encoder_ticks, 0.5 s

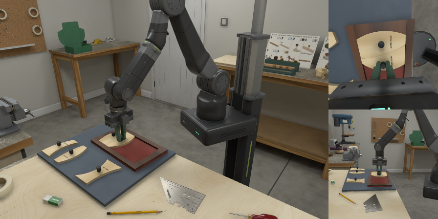R joints -11 43 95 0 41 79, 525 21 59, 0 0 -100, -93 -37 0, 14. Torso joints 508. Camera 721 930 594, -37 -84 -41, -91 41 -2
1927,2541,3132,2047,2517,2946,14,508

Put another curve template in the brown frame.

1927,2535,3130,2047,2526,2945,27,508
